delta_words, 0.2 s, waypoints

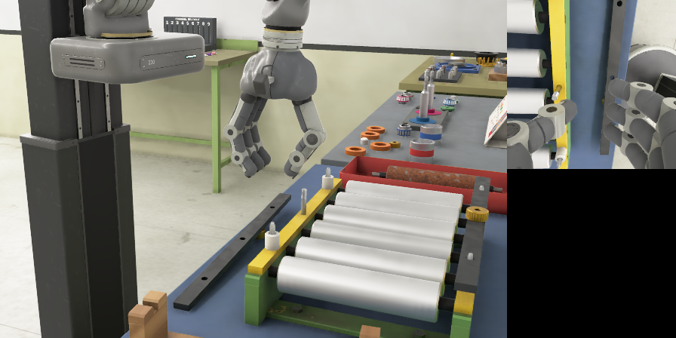R 35 266 931, -4 100 4, -92 -5 38, 34, tips 0 -30 175, 30 28 178, 0 28 178, -30 28 178. Base. Camera 1248, 0 29 96, 100 -1 0

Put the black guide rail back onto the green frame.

R left 36 down 18 away 14 tipaway 1 close 1t500499500i500500500m500500500r500500500 B500500500
